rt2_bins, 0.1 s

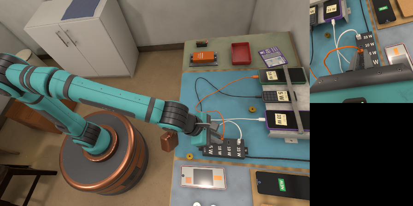R 782 -226 899, 62 -14 -77, -21 -98 0, 15. Camera 690 -445 1568, -17 52 -84, 97 -7 -24

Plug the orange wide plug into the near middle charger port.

0 127 128 125 128 127 128 255
